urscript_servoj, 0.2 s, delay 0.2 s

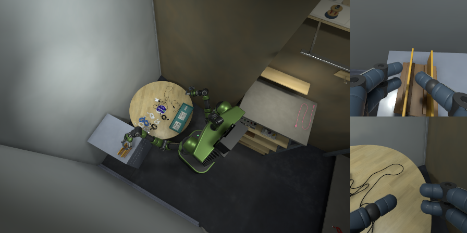R joints 29 2 130 59 -92 68, 564 -329 216, 84 -7 -53, -9 -100 0, 27, tips 0 -23 130, 12 21 130, -12 21 130. L joints 25 33 106 -29 -85 135, 545 615 302, -23 76 -61, 97 24 -6, 17, tips 0 17 145, 12 -16 147, -12 -16 147. Torso joints 282. Base. Camera -14 525 1984, 24 -27 -93, -73 -69 1
servoj([0.5135, 0.0401, 2.2752, 1.0261, -1.6048, 1.1935]) # right
rq_move(201) # right
set_thumb([0.000, -0.023, 0.130]) # right
set_index([0.012, 0.021, 0.130]) # right
set_middle([-0.012, 0.021, 0.130]) # right
servoj([0.4362, 0.5811, 1.8421, -0.4984, -1.4795, 2.3600]) # left
rq_move(221) # left
set_thumb([0.000, 0.017, 0.145]) # left
set_index([0.012, -0.016, 0.147]) # left
set_middle([-0.012, -0.016, 0.147]) # left
set_torso([0.282])
set_base([0.000, 0.000, 0.0000])

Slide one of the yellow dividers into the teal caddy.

set_thumb([0.000, -0.022, 0.130]) # right
set_index([0.012, 0.022, 0.131]) # right
set_middle([-0.012, 0.022, 0.131]) # right
servoj([0.4780, 0.5406, 1.8048, -0.4683, -1.3964, 2.3699]) # left
rq_move(220) # left
set_thumb([0.000, 0.018, 0.145]) # left
set_index([0.012, -0.017, 0.147]) # left
set_middle([-0.012, -0.017, 0.147]) # left
set_base([0.000, 0.000, -0.0003])
